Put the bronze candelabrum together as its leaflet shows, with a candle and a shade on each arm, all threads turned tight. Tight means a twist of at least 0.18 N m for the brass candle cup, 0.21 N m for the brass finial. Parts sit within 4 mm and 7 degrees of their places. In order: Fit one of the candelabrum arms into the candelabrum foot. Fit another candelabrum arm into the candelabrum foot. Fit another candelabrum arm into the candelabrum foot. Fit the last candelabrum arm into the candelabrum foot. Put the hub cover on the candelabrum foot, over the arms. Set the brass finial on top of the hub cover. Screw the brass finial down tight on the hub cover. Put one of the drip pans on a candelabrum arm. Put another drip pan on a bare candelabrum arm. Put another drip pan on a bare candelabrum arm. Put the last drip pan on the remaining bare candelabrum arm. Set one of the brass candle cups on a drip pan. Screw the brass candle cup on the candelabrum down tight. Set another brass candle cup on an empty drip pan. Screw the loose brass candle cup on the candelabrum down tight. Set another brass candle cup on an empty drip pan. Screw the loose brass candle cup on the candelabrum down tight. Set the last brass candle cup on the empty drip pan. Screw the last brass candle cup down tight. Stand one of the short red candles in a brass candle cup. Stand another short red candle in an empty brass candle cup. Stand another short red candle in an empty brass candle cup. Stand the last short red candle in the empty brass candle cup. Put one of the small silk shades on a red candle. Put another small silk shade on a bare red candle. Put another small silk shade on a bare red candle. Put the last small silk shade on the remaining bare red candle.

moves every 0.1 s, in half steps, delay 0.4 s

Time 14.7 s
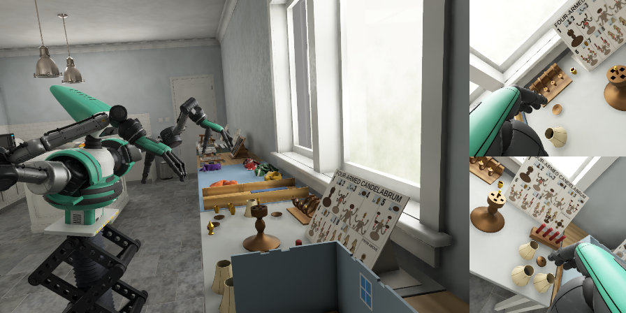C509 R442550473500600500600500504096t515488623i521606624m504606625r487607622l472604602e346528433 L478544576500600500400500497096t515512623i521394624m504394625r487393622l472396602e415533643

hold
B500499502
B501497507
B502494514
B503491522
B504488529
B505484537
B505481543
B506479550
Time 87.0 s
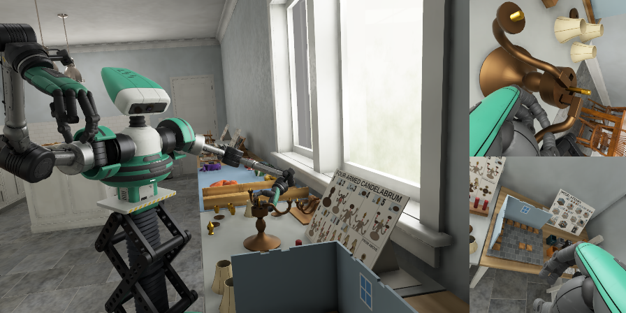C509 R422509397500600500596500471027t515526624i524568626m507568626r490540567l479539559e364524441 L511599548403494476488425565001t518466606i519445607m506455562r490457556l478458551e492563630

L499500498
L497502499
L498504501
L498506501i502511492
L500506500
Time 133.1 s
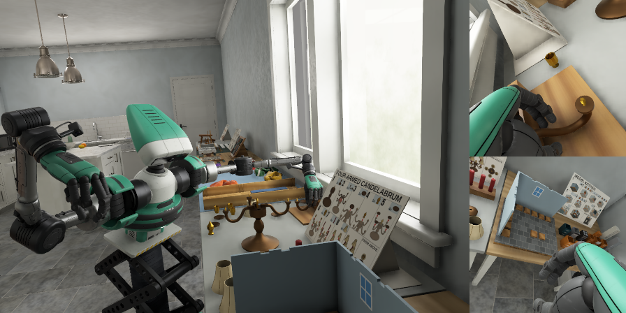C509 R422548397500600500596500471027t515526624i524568626m507568626r490540567l479539559e368569435 L583624605488599498484500599025t515473624i524434625m506433626r490460566l479461560e506577636

Lt500496500i500505500m500506500
Lt500496500i500505500m500506500
Lt500496500i500506500m500506500
Lt500499500i500502500m500503500
Lt500495498i499503498m500502498r500500499l500499499
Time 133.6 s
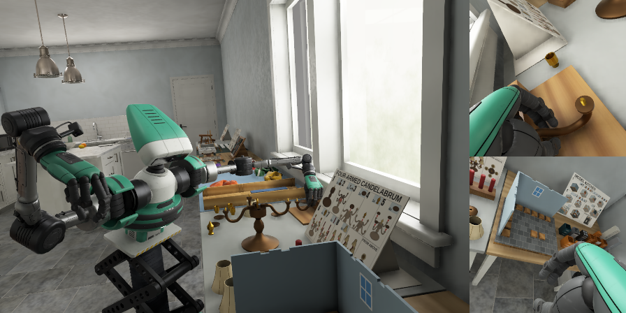C509 R422549397500600500596500471027t515526624i524568626m507568626r490540567l479539559e368569435 L583624605488599498484500599009t515466624i524442626m506443626r490460566l479461560e506577636

Lt500494498i499503498r500500497l501500497
Ll501500497
Lt500496499i499503499m500501499r500500497l501500497
Lr500500497
Lr500499498l500499498
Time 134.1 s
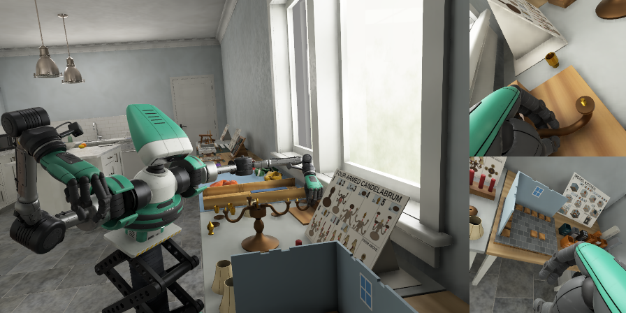C509 R422549397500600500596500471027t515526624i524568626m507568626r490540567l479539559e368569435 L583624605488599498484500599005t515465624i524444625m506447625r490460565l479461559e506577636

Lt501495499i499504499m500502499
L500498500t501494498r500499498l500499498
L500494500i499505498m500503499r500499498
L500492500499500503500t501494498r500499498l500499498
L500488500r500499498l500499498
L500482500501500504500t501492498
L500480500499500506500t501491497i499505498m499504498r499499498
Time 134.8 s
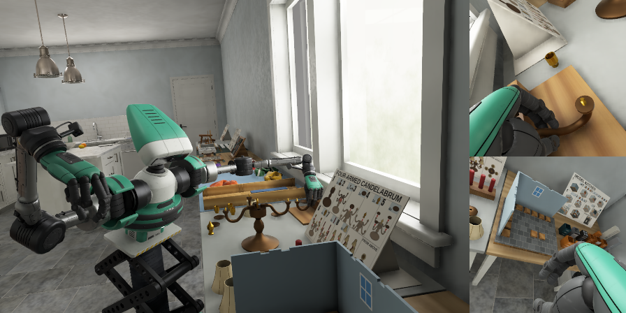C509 R422548397500600500596500471027t515526624i524568626m507568626r490540567l479539559e368569435 L583624605487599498484500599004t515464624i524443626m506446625r490459560l479460554e506577636

L500480500499500506500t501492498i499505499m499503498l500500499
L500478500t501494498i499504499
L498468501499500503500m500502499
L494462499
L482466495t500493498i499505498
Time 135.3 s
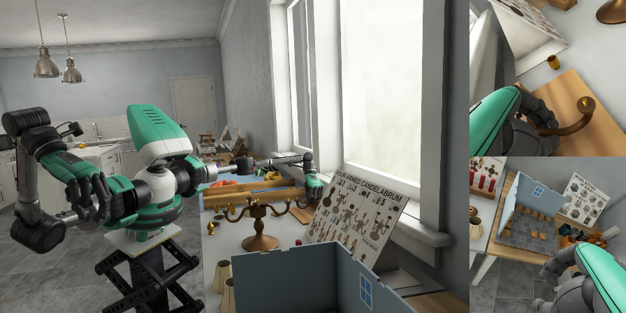C509 R422548397500600500596500471027t515526624i524568626m507568626r490540567l479539559e368569435 L583621605484599497484500599004t515464624i524444625m506447625r490457557l478459552e508576632

L467478493t500492498m500503499
L448496491t500491497i499506498m500503498
L434510486r500500499
L431514486t500490497i499507498m500504498
L439514487
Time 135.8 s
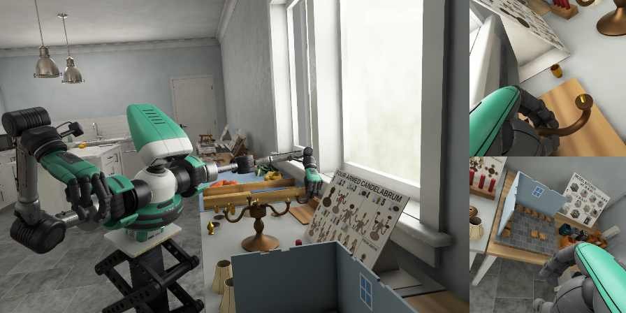C509 R422549397500600500596500471027t515526624i524568626m507568626r490540567l479539559e368569435 L580613604482598497484500599004t516464624i524444625m506447625r489457557l478459551e505574637

L457508490
L475504495
L489500498
hold
hold
